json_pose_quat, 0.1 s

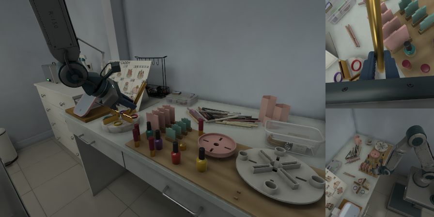R 537 76 148, 75 -12 -66, -45 -82 -36, 15. Base. Camera 177 -368 349, 72 59 -37, 61 -79 -7
{"arm": {"position": [0.537, 0.076, 0.148], "rotation": [0.070, -0.860, 0.295, -0.409], "gripper": 0.015}, "base": [0.000, 0.000, 0.000]}

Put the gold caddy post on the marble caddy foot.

{"arm": {"position": [0.542, 0.119, 0.146], "rotation": [0.040, -0.853, 0.250, -0.456], "gripper": 0.000}}
